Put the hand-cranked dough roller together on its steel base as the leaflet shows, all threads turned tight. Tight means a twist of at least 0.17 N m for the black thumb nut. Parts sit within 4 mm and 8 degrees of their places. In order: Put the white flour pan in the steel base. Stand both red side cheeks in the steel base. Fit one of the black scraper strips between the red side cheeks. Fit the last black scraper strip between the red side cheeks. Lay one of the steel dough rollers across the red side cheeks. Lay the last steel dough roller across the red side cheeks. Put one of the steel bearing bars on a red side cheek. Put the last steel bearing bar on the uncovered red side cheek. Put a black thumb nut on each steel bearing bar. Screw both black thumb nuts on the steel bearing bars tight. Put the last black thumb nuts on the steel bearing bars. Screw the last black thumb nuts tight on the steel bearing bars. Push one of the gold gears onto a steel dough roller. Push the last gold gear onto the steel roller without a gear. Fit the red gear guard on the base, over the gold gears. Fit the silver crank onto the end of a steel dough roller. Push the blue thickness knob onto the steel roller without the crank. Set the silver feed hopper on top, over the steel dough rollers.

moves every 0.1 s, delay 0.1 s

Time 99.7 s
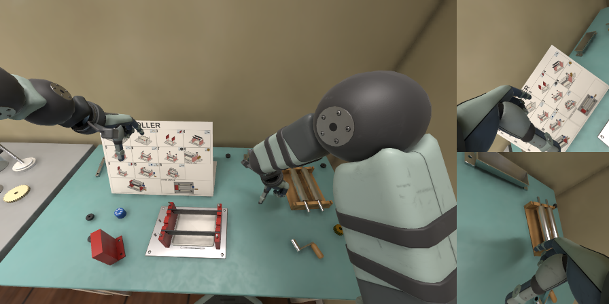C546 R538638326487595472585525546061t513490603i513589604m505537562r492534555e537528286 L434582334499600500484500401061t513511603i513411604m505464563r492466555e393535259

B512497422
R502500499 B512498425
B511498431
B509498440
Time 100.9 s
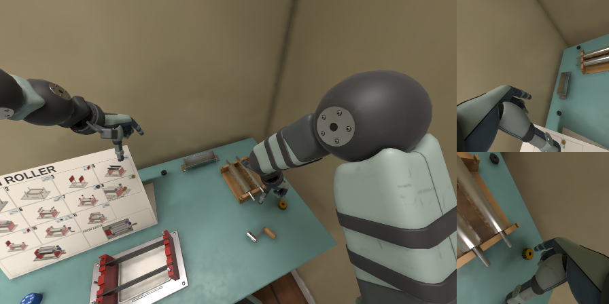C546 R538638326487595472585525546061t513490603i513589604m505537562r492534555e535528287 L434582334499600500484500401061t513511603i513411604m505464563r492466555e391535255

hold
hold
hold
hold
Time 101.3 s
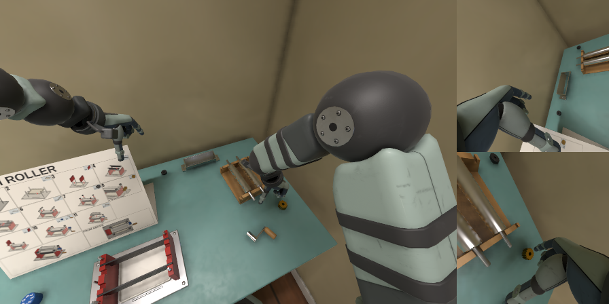C546 R538639326487595472585525546061t513490603i513589604m505537562r492534555e535529287 L434582334499600500484500401061t513511603i513411604m505464563r492466555e391535255

hold
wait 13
R499499507t500505501i500494502 L508504503501502500500t500499501i500506502
R497498516t500509501i500490502 L517511509502505499500t500496502i500510502
R495500525t499511501i499487501 L529520518503510499500t500492501i500512501
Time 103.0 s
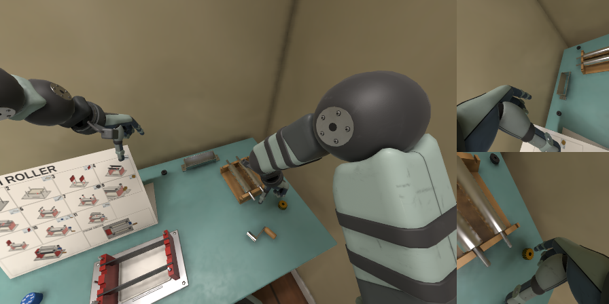C546 R538638328486595473585525546057t513492604i513587604m505537562r492534555e534530288 L435583335500600501482501402060t513511603i513413605m505464563r492466555e392536257

R494502529t499511500i499488500 L538527524504513498500t500490501i500512500
R496509521t500511500i500489500e499518515 L543531527505514498500t500489500i500510499
R499514509t500512500i500489500e505516514 L544532527505515498500t500489500i500510500
R501510500500500501500t500512500i500489500 L546532527506515499500t500489500i500511500
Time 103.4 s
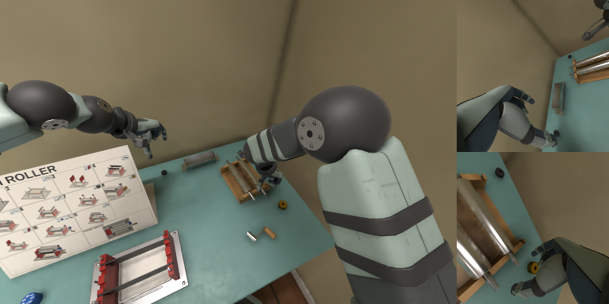C546 R536641338487595472585525546036t513505604i513571605m505537562r492534555e534536293 L451595345502600506465506406040t513499604i513428605m505464563r492466555e397538269

R502503498t500505500i500495500 L546531527506515499500t500488500i500506500
Rt500503500i500496500 L545531527506515499500t500490500i500505500
Rt500502500 L545533528507515499500t500496500i500505500m500500499
Rt500503500 L545534529507515499500t500502500i500501500m500500499
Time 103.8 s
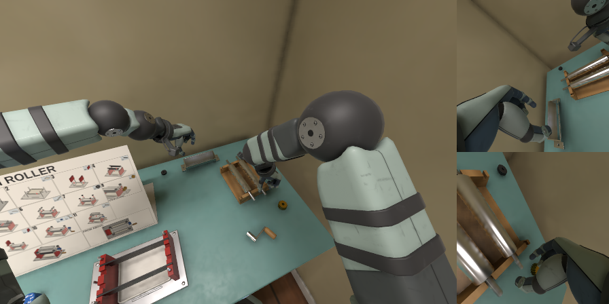C546 R536642338486595472585526546024t513513605i513564605m505537562r492534555e534537293 L469608357505599512446513417023t513486604i513437605m505464563r492466555e407544285

Rt500504499i500495499 L545533529507515499500t500501500i500501500m500499500e531528536
Rt501513498i502486497m500500498r500500498 L546533529507515500500t500499500i500501500m500500501e534531534
Rt500501500i500499500m500500501r500499500 L546532528507515500500t500489498i501510498m500500499r500500499e539533532
Ri500504501m500500501 L546532528507515500500t500499500i500499500m500501500r500499500e543535528
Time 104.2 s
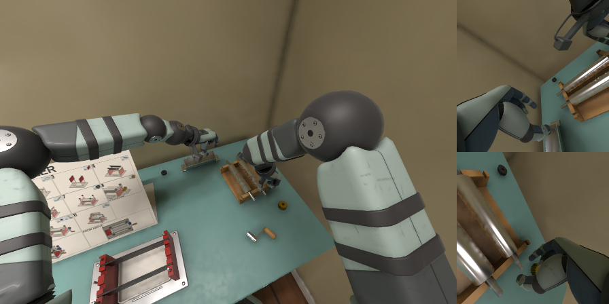C546 R536643338486595472585526546012t513521604i514555604m505537561r492534554e535537293 L487622370509598520430520432023t513486604i513439605m505463562r492466555e421555298

Rr500500501 L544532528507515501500t500498500i500501500r500499500e547537524
L542531526507514501500t500502501i499494501m500500501r500500501e549538519
L537528522506512501500e546539513
L523526514504507501500
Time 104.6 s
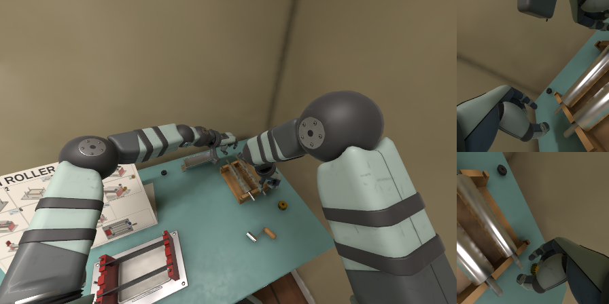C546 R535643337486595472585526546020t513517604i513562605m505537563r492534555e534537293 L505635381513596526417525450019t513483604i513439605m505464562r492466556e440570306

L510522505502503500500
L501513500
hold
L500499499501500500500
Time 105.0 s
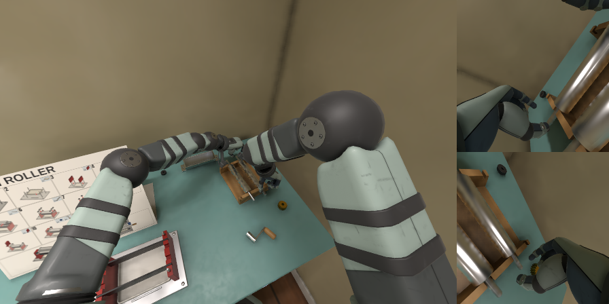C546 R535643337486595472585526546020t513517604i513562605m505537563r492534555e534536293 L509643384514595527415525454020t513483605i513438605m505464563r492466556e444576307

hold
hold
hold
hold
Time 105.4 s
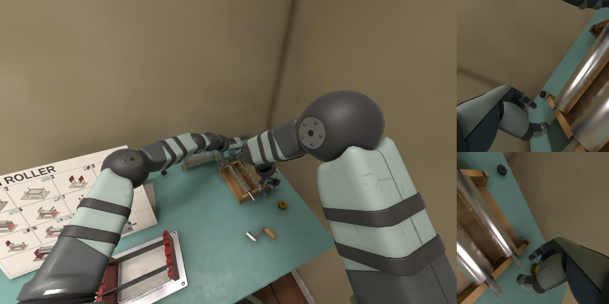C546 R535643337486595472585526546020t513517604i513562605m505537563r492534555e534536293 L509643384514595528415525454020t513483605i513438605m505464563r492466556e444576307

hold
hold
hold
R499499499
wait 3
R499510498t500504500i499496500 L499509498t500495500i500503500
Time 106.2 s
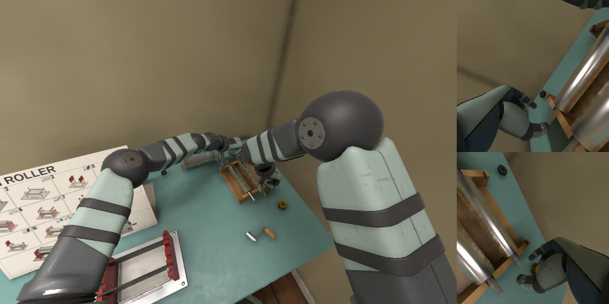C546 R535642337486595472585526546020t513517604i513562605m505537563r492534555e534536293 L509643384514595528415525454020t513483605i513438605m505464563r492466556e444576307

R499520498t500506500i499495500 L499519498t500494500i500505500
R499521498499500500500i500495500 L499521498t500494500
R500515500t500505500i500494500 L500514499t500495500i500505500
R500508499t500504500i500494500 L500507499t500495500i500505500
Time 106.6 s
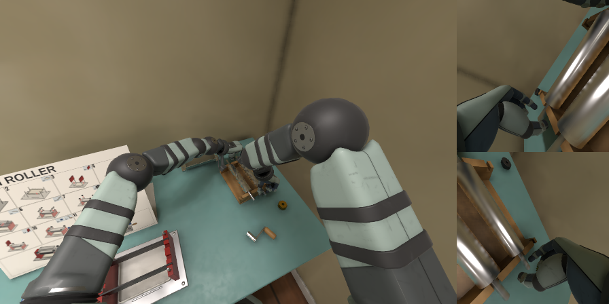C546 R535649337486595471585527546012t513522604i513558606m505537563r492534555e533542296 L509650384514595527415525454013t513478605i513442605m505464563r492466556e445581307

R500504498i500494500 L500504498i500505500
Rt500504500i501494500 Lt499495500i500505500
Rt500504500i501494500 Lt500495500i501505500
Rt500504500i501494500 Lt500495500i501505500
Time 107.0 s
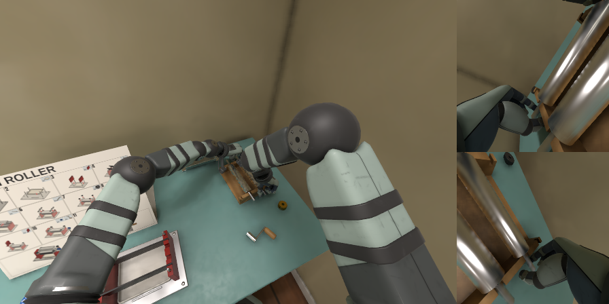C546 R535651337486595471585526546005t513526604i513551606m505537563r492534555e533543297 L509652384514595528415525454005t513473605i513447605m505464563r492466556e445582307

Rt500504500i501494500 Lt500495500i501505500
Rt500504500i501494499 Lt500495500i500505500
Rt500504500i500497499 Lt500495500i500505500
Rt500505500i500498499 Lt500499500i500505500
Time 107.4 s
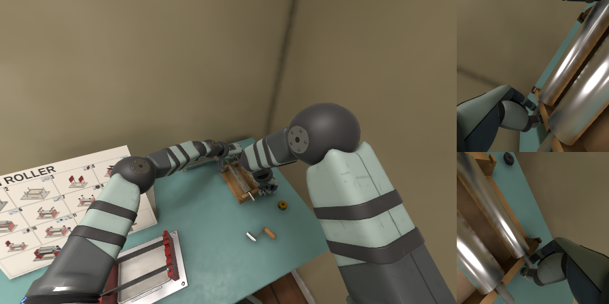C546 R535651337486595471585526546000t513531605i514546606m505537563r492534555e533543297 L509652384514595527415525454000t513468605i514453606m505464563r492466556e445582307

Rt500505500 Lt500493498i501506498m500500499r500500499
Rt500505498i501492498m500500499 Lt501487494i502512494m500500497r500500497
Rt501510496i503486495m500500497r500500498 Lt502481492i503517492
R500495499t502515493i504480491 L500495498m500500497
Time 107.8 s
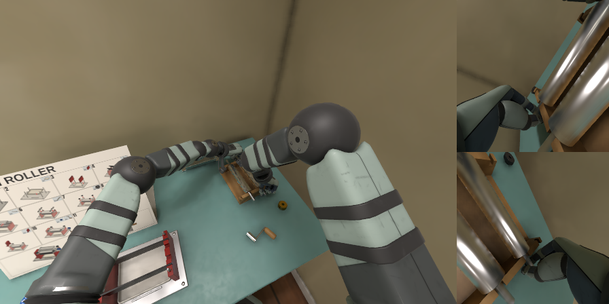C546 R535651337486595471585527546000t513533605i514546606m505537562r492534555e533543297 L509652384514595527415525454000t513467605i514455606m505464561r492466554e445582307

R500488499m500500497r500500497 L500487498t502482493i503516493m500500497r500500498
R500478499t501517493i501483492m500500497 L500477497r500500498
R500469498r500500498 L499468497m500500497r500500498
R500466498i503485493m500500497r500500498 L499465498r500500498
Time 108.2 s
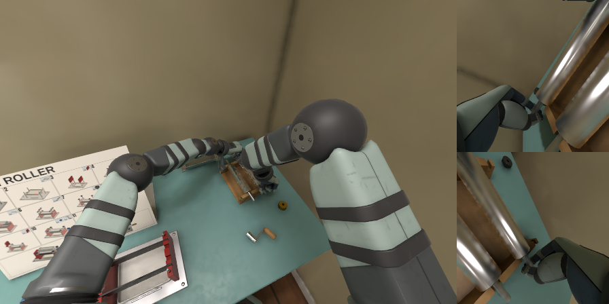C546 R535646337486595471585526546000t513533604i514542605m505537558r492534552e534537293 L509646384514595527415525454000t512464604i514457605m505464558r492466552e444576306

R500469498 L500468498m500500497r500500498
R500478499m500500497r500500498 L500478498r500500498
Lm500500498r500499498
Rm500500498r500500498 Lm500499498r500499498
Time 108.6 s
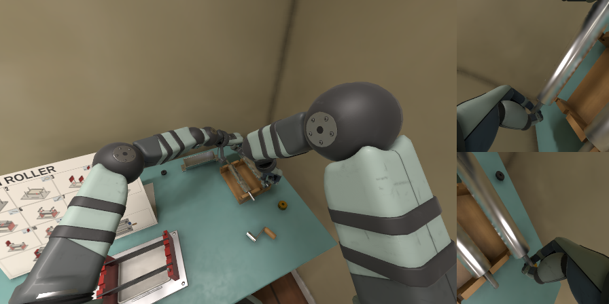C546 R535635337486595471585526546000t513534604i514542605m505537555r492534550e534532290 L509635384514595528415525454000t512465604i514457605m505463555r492466549e443570306

R500499499 L500499499t504483493
Rm500501498r500501498 Lr500499499
Lr500499499
hold
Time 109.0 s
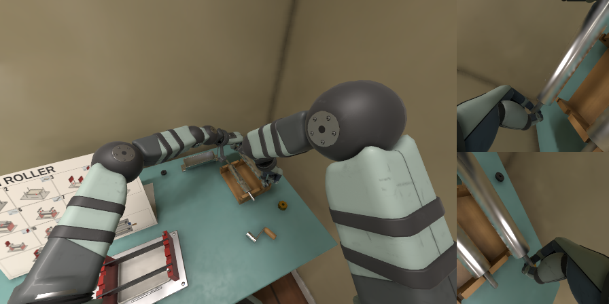C546 R535635337486595471585527546000t513534604i514542605m505537553r492535548e534532289 L509635384514595527415525454000t512465604i514457605m505462553r492465548e443570306

Lr500499499
Rr500501499
R501497501501497499500 L495497498501496500500
R502495505502492498500 L488493496502491498500
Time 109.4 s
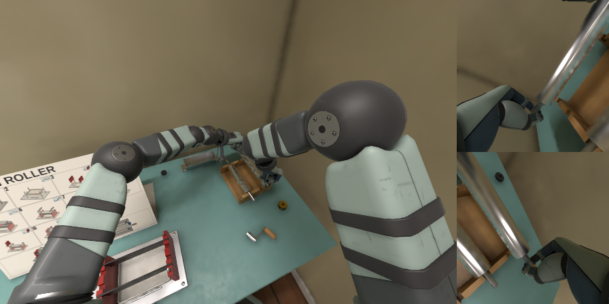C546 R535635337487595471584526547000t513534604i514542605m505538552r492536547e534532289 L508635384513595528416526453000t512465604i514457605m505462553r492464547e442569306

R502492508504486498500 L480489494503487496500e474492496
R501490511507483498500 L476487491502484495500e469493494
R502489512509482500500 L475487489500482493500e471494494
R503489513511481503500 L476487487499483490500
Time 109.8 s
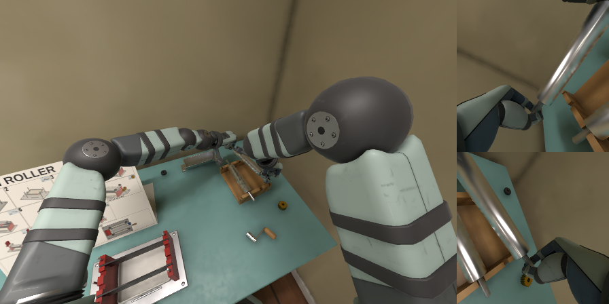C546 R536632342494597477572520566000t512534604i514542605m505538552r492536547e534529286 L499631381513593533430532436000t512465604i514457605m505462553r492464547e430565303

R504488513512482505500 L479488486498484488500t504483493
R503489513513482506500 L481489484497485488500
R503489513512481507500 L484489482497485488500
R503489513510481508500 L486490480498485488500
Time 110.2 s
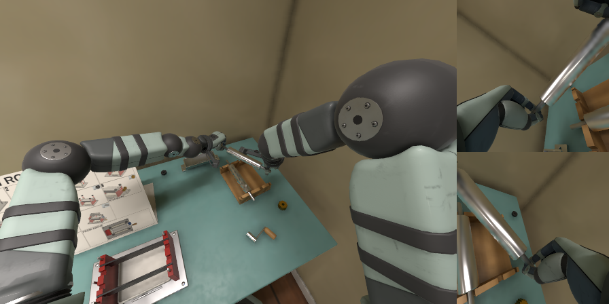C546 R537628349490599492551512585000t512534604i514542605m505538552r492536547e541525284 L491627376521592534453540422000t512465604i514457605m505462553r492464547e418564299

R503489513509480508500 L488491479499485487500
R503489513509480509500 L491492478500485487500t505483493
R503489513508480509500t504517493 L494492477501485488500
R504489513506480509500 L497492476501485489500
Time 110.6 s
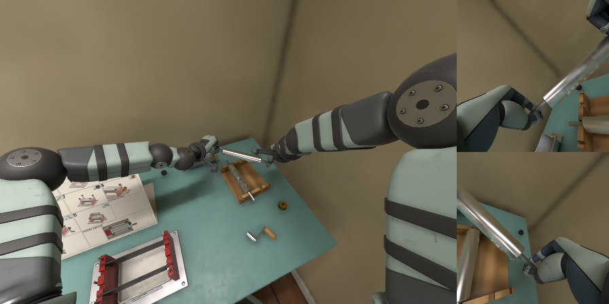C546 R538624355479598500523505597000t512534604i514542605m505538552r492536547e556523284 L487623368529587540479546414000t512464604i514457605m505462553r492464547e410564295

R503490512505481506500 L499493477502485491500e497507500
R503491511504483503500 L502495479502485495500
R501494507502488500500 L502496485502489498500t502483493
R500496503501494500500 L502497492
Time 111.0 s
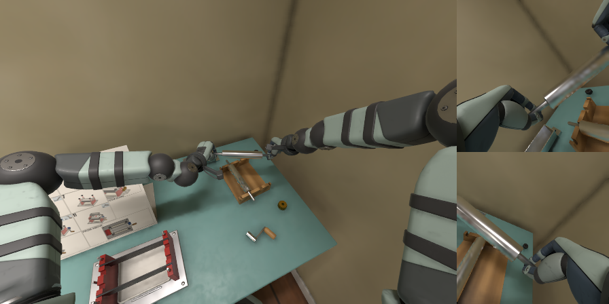C546 R539621360474597499500501600000t512534604i514542605m505538552r492536547e565525285 L486621360528583548501550413000t512464604i514457605m505462553r492464547e409566296

R499498499
R499498498500500500500
Lt504483493
hold
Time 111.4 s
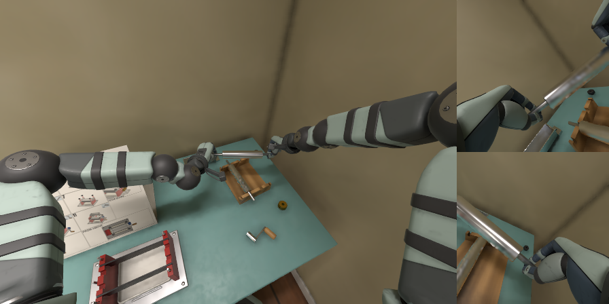C546 R539621360474597499498501600000t512534604i514542605m505538552r492536547e566525285 L486621360527583549501550414000t511464604i514457605m505462553r492464547e410566296

L501499498500499500500
hold
L501498499500500500500
L500498499
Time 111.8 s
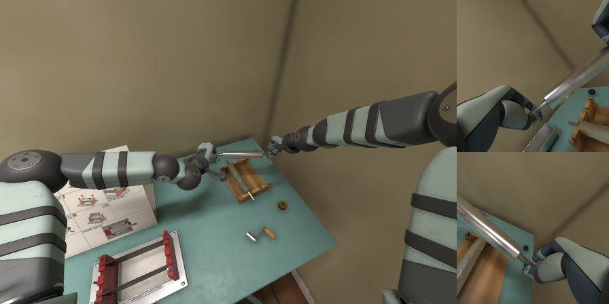C546 R539621360474597499498501600000t512534604i514542605m505538552r492536547e565525285 L486621360527583549502550413000t511464604i514457605m505462553r492464547e410566296

hold
Li503514494
B498501501
B491504506
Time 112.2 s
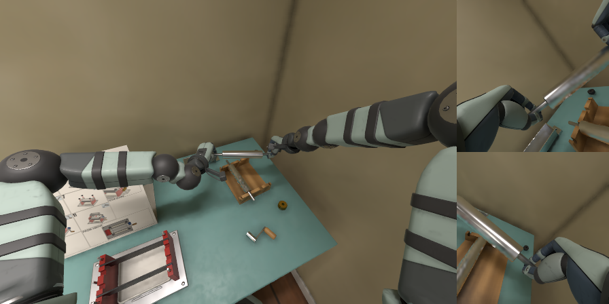C546 R539621360474597499498501600000t512534604i514542605m505538552r492536547e565525285 L486621360527583549502550413000t511464604i514457605m505462553r492464547e410566296

B481509513
Lt505484493 B470514521
B461518527
B453521533
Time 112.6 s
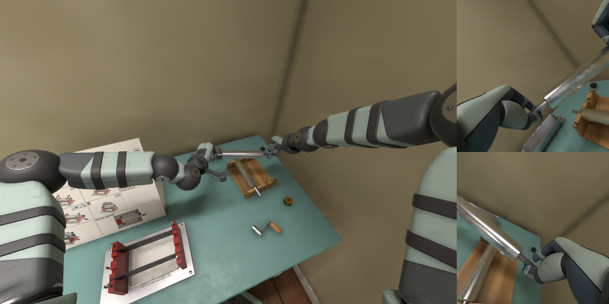C546 R538621359474597499498501600000t512534604i514542605m505538552r492536547e565525283 L486621359527583548502550413000t512464604i514457605m505462553r492464547e409566294

B446524537
B441526541
B438528543
B436528545
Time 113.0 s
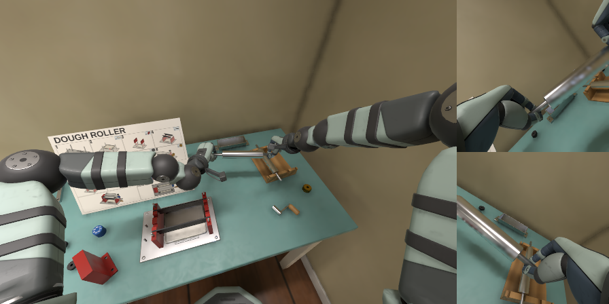C546 R539621360474597499498501600000t512534604i514542605m505538552r492536547e565525284 L486621359527583549502550413000t512464604i514457605m505462553r492464547e410566296

Rt505517493i503485494 B436528545
Lt504483493 B438527543
B442526540
B447523537
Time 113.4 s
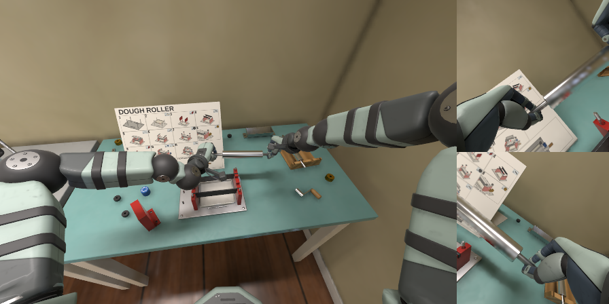C546 R539620360475597499498501600000t513533604i514543605m505538552r492536547e566526286 L487621360527583549502550414000t512464604i514457605m505462553r492464547e411566297

Lt505483493 B454520532
B463517526
B472513520
B483508512
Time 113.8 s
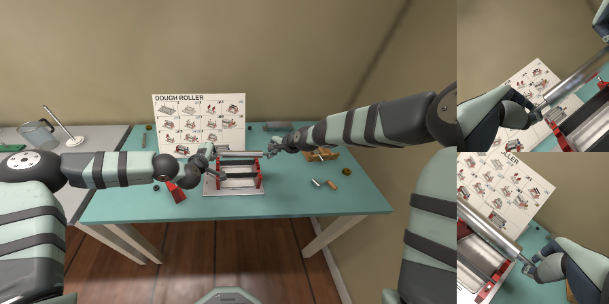C546 R539620361475597499498501600000t513533604i514542605m505538552r492536547e566526287 L487621361527583549502550414000t512464604i514457605m505462553r492464547e411566298

hold
hold
hold
hold
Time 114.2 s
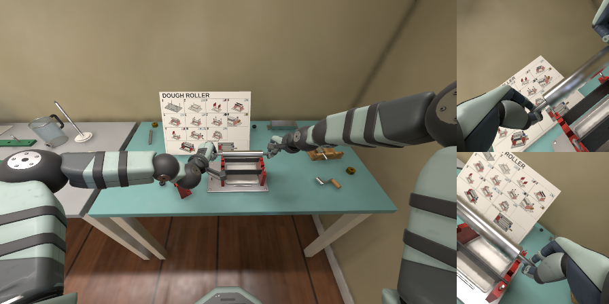C546 R539621360474597498498501600000t513533604i514542605m505538552r492536547e565526285 L486621360527583548502550413000t512464604i514456605m505462553r492464547e410566296

hold
hold
hold
hold
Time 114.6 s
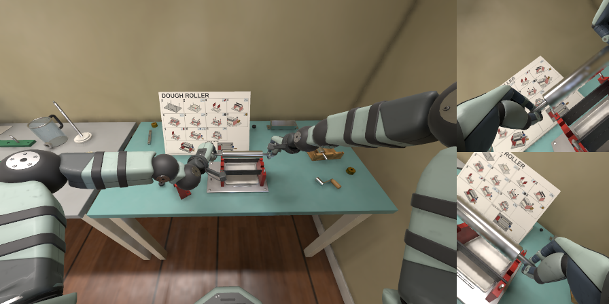C546 R539621360474597499498501600000t513533604i514542605m505538552r492536547e566525285 L486621360527583549502550414000t512464604i514456605m505462553r492464547e410566296

hold
R501507500 L502507499
R502515500 L503515499
R502521500 L503522500
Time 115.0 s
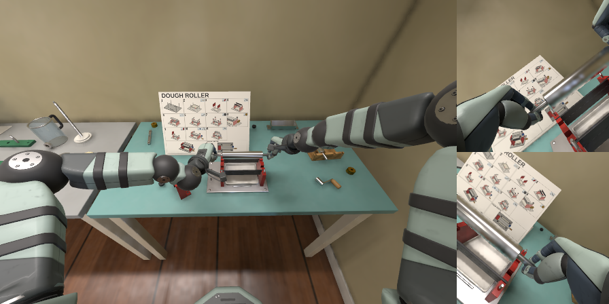C546 R539624361474597499498501600000t513533604i514542605m505538552r492536547e566527287 L487624360527583549502550413000t512464604i514456605m505462553r492464547e411567297

R502522500 L503523500
R501520500 L502520500
R500515499 L501515499
R499508498 L500508498t506483493i503514494
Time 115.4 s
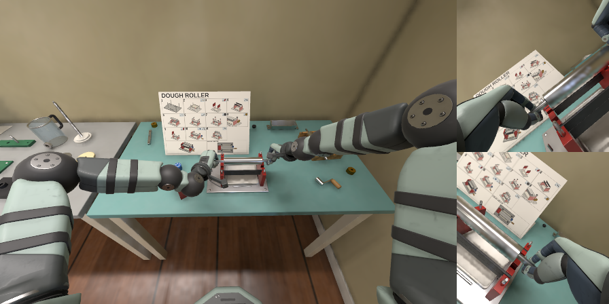C546 R540632361474597499498501600000t513533604i514542605m505538552r492536547e566532291 L487633360527583549502550413000t512464604i514456605m505462553r492464547e413570298

hold
hold
hold
hold
R500501498 L501500498
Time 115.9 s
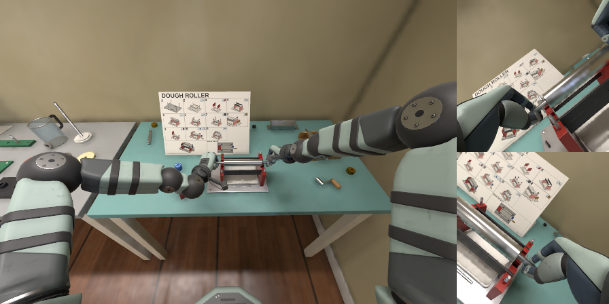C546 R540633361474597499498501600000t513533604i514542605m505538552r492536547e566533292 L487634360527583549502550413000t512464604i514456605m505462553r492464547e414570299

R500503498 L501502497
R500503498 L501503497
R499503498 L501503498500499501500
R499503498 L500503498
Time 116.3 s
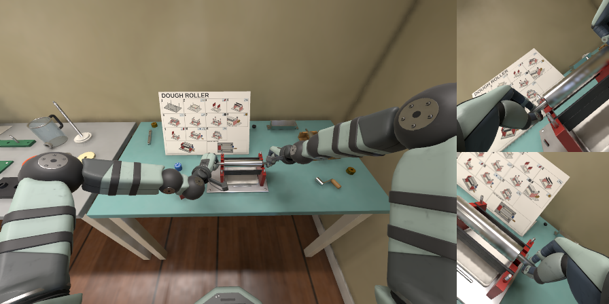C546 R540635361474597499498501600000t513533604i514542605m505538552r492536547e566534292 L488635360527583549502550413000t512464604i514456605m505462553r492464547e414571299

R499503498 L500503498500500500500
R499504498 L500504498t505482492
R499505498 L501505499
L501503499
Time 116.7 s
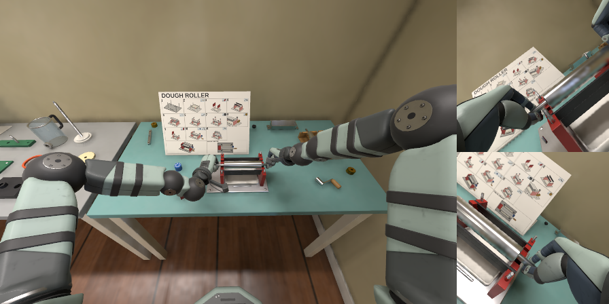C546 R540637361474597499498501600000t513533604i514542605m505538552r492536547e566535294 L487637360526583549502550413000t512464604i514456605m505462553r492464547e415571300

hold
R499499499 L500499498
R499499498
hold
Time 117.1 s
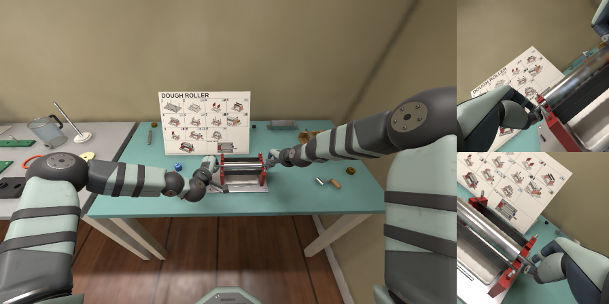C546 R540638361474597499498501600000t513533604i514542605m505538552r492536547e566536294 L487638360526583549502550413000t512464604i514456605m505462553r492464547e416571300

hold
hold
R499500499 L500500499
R499503499 L500503499
R499506499 L500506499
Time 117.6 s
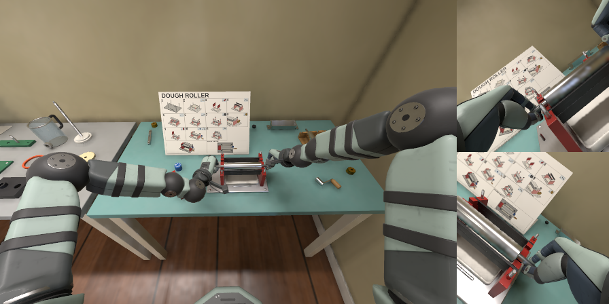C546 R540639361474597499498501600000t513533604i514542605m505538552r492536547e566536294 L487639360527583549502550413000t512464604i514456605m505462553r492464547e416572300

R499506498 L500507499t506482492
R500504498
L501500499
Lt502484493
